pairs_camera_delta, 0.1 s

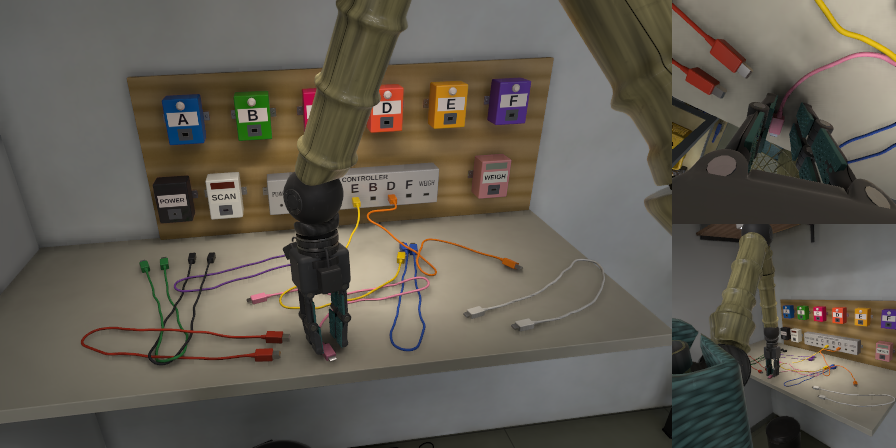R -16 175 778, 7 94 33, 92 -19 34, 29. Base. Camera 527, -3 -90 -44

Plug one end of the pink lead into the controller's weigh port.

position x=-2 y=+0 z=+4 rotation rx=+0.0 ry=+0.1 rz=+0.0 | base forward=+0 left=+0 turn_left=+0.0
